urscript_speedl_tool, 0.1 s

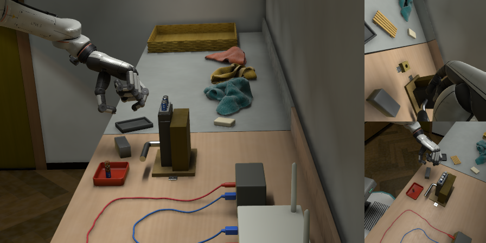R -199 599 1696, 14 87 -48, 97 -3 23, 26, tips 23 33 155, 24 99 156, 9 62 105, -14 57 94, -30 55 85. Camera 734, -2 35 94, 100 5 0

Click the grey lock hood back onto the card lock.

speedl(in_tool([0.121, -0.027, 0.149, -0.04, 0.01, -0.15]), a=5)
rq_move(207)
set_thumb([0.000, 0.000, 0.000])
set_index([0.000, 0.000, 0.000])
set_middle([0.000, 0.000, 0.000])
set_ring([0.000, 0.000, 0.000])
set_little([0.000, 0.000, 0.000])
